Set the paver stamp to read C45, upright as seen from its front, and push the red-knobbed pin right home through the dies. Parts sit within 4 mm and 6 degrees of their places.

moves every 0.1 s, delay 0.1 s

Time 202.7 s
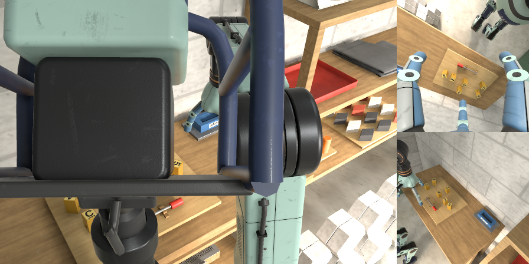C539 R513637421500600500417500444142t500418647i571541647m429541647e519566335

hold
B501499500
B502496500
B504491500
B507486500
B509482500
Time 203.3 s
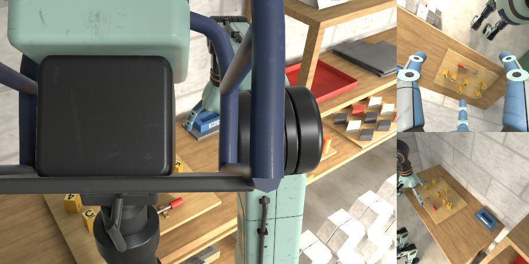C539 R513637422500600500417500444142t500418647i571541647m429541647e520566337

B511479500
B513476500
B515472500
B516469500
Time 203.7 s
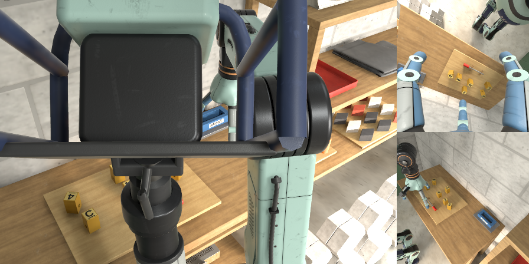C539 R518637432500600500417500444142t500418647i571541647m429541647e525566345

B517467500
B518465499
B518464499
B519464500
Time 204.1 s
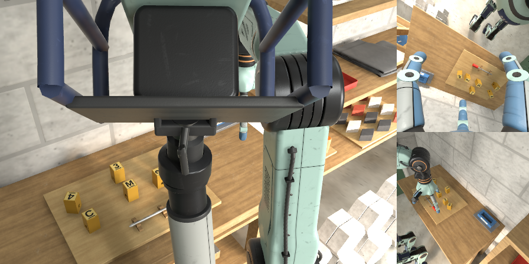C539 R526637446500600500417500444142t500418647i571541647m429541647e533566360

B519463500
B519463500
B519464500
B518466500
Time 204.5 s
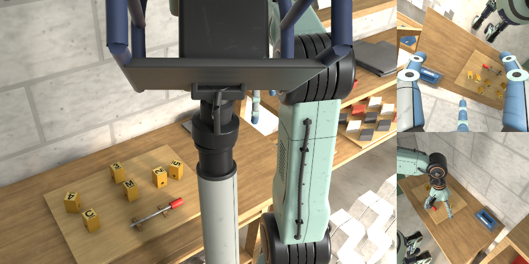C539 R535637462500600500417500444142t500418647i571541647m429541647e542566376

B517467500
B516469500
B515472500
B513475500
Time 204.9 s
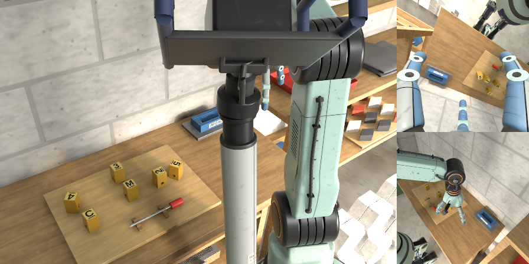C539 R543637477500600500417500444142t500418647i571541647m429541647e550566391

B511478500
B509482500
B507487500
B505490500
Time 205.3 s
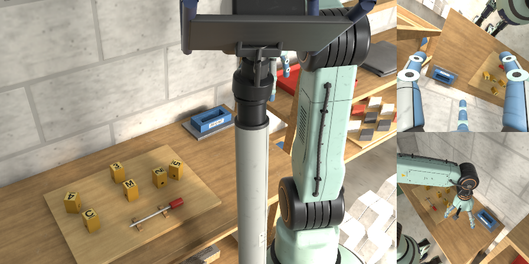C539 R549637487500600500417500444142t500418647i571541647m429541647e555566400

B503494499
hold
hold
hold
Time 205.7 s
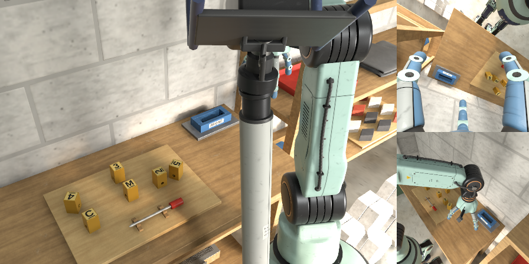C539 R551637490500600500417500444142t500418647i571541647m429541647e557566403

hold
hold
R495504499500504500500t500511500i491495500m509495500
R489510497500509500500t500512500i490494500m510494500
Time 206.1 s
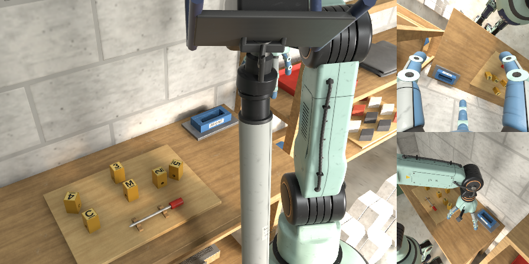C539 R550637489500600500417500444142t500418647i571541647m429541647e557566403

R481517495500517500500t500511500i490495500m510495500
R474524493500524500500t500507499i491495499m509495499
R467529492500528500500t500506500i491495500m509495500
R463533491500531501500t500505500i491494500m509494500
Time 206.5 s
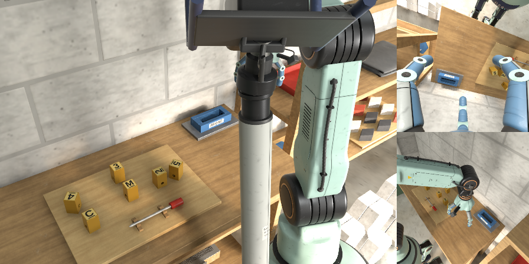C539 R542644487501600500406501466120t500431647i559534647m441534647e558566403

R463534491500533501500t500506500i490494500m510494500
R463534490500534501500t500507500i490494500m510494500
R463533490500533501500t500508500i490495500m510495500
R463533491500532501500t500508500i490494500m510494500
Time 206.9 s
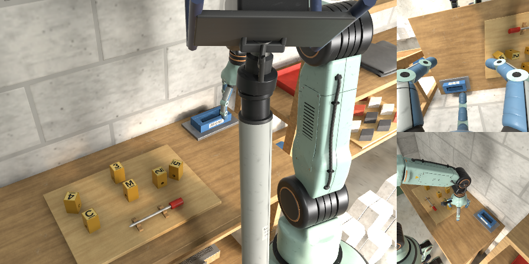C539 R526659483501600500401501515097t500439647i547527647m453527647e557566408

R462534491500533501500t500508500i490494500m510494500
R462534491501533501500t500508500i490494500m510494500
R463534491501533501500t500508500i491495500m509495500
R463534490500533501500t500511500i495497500m505497500
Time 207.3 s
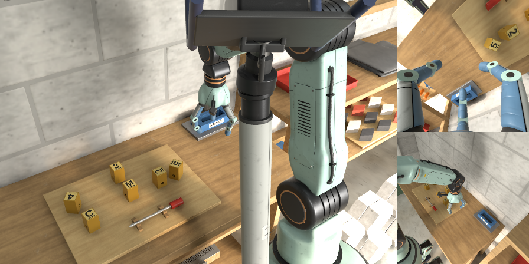C539 R510674478501600500420500560073t500449647i536521647m464521647e552568416

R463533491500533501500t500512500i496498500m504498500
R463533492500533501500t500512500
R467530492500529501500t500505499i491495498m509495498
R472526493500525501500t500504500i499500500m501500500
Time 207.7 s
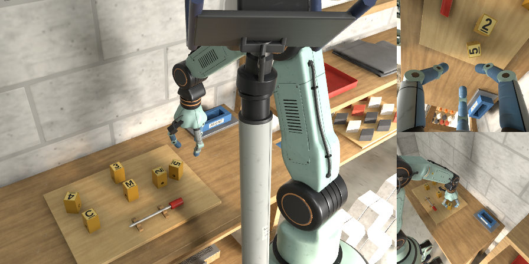C539 R493689473501600500460500592055t500462647i530517647m470517647e542573425

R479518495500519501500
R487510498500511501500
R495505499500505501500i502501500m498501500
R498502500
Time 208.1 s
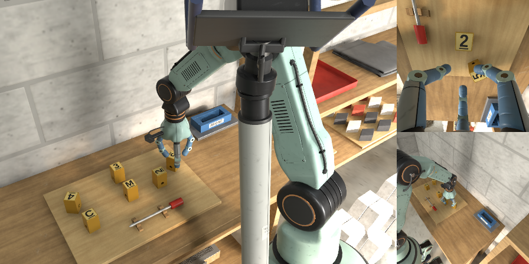C539 R484697470501600500488500599050t500466647i528517647m472517647e534577429

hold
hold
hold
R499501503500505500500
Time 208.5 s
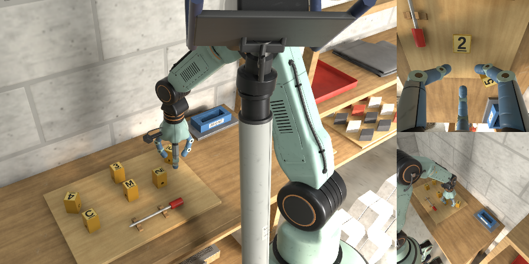C539 R483698470500600500489500599051t500466647i529517647m471517647e534577430

R498501508500510500500
R496501515500517500500
R495501521500524500500
R495501523500526500500
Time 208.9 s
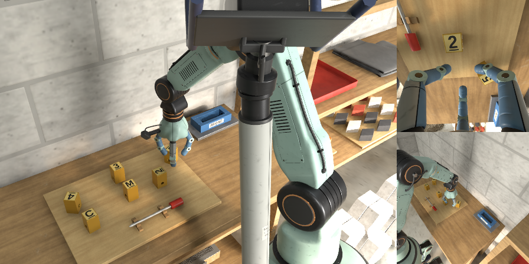C539 R482698474500600500504500600051t500466647i529517647m471517647e532579431

R495501523501525500500
R496501517501519500500
R498500509500511500500
R499500504500505500500
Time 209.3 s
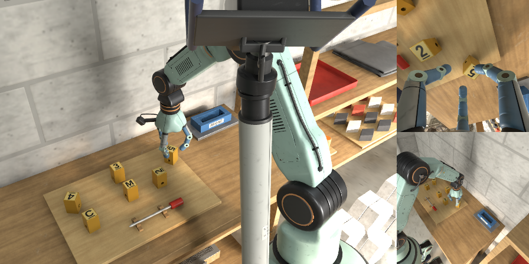C539 R480699483500600500539500592051t500466647i529517647m471517647e529582436

R499500502501502500500
hold
hold
R499501506500499500500
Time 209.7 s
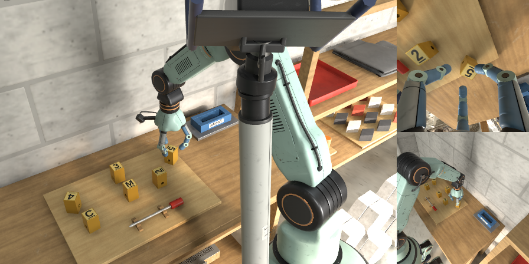C539 R480699484500600500544500590051t500466647i529517647m471517647e529583437

R498502511500498500500
R498502509
R499501504
hold
